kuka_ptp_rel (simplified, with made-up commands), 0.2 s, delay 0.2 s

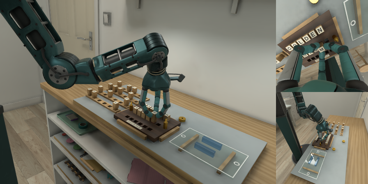R joints 78 23 92 35 -97 116, 225 -428 78, -4 -6 -100, -99 10 3, 15, tips 0 -17 152, 12 7 152, -15 9 152. Torso joints 752. Base. Camera -396 -437 402, 92 11 -37, 14 -99 6

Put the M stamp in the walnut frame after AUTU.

PTP_REL {A1 0.09, A2 -0.22, A3 -1.12, A4 -0.02, A5 1.03, A6 -0.83}
GRIP(0.4)
